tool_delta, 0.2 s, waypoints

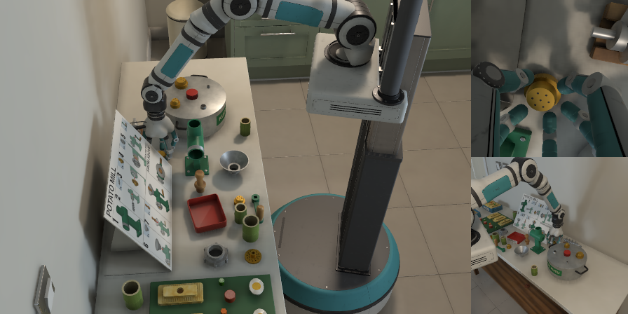R -247 1351 1375, 2 100 -8, 58 6 81, 43, tips 0 -42 146, 27 -9 147, 13 18 147, -13 19 147, -35 -11 146. Base. Camera 1380, 0 71 71, 100 -1 0

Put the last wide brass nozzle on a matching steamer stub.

R500500503500500500498t500500500i501500500m499499500r500500500l500500500 B500500500
